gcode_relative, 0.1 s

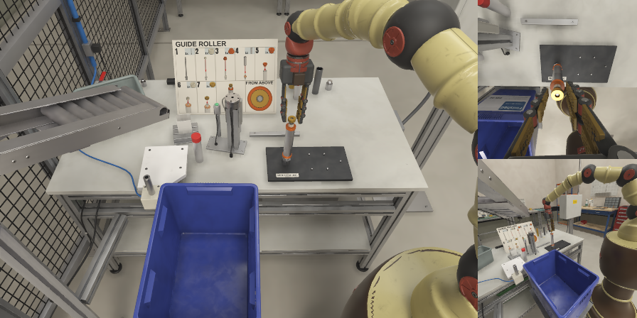R 688 -146 242, -14 9 -99, -51 -86 -1, 36. Base. Camera 94 448 976, 55 -36 -75, -56 -83 -1

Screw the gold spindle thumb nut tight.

G91 G1 X-1.3 Y0.7 Z0.1 A-1.2 B-1.9 C0.0 S35.9
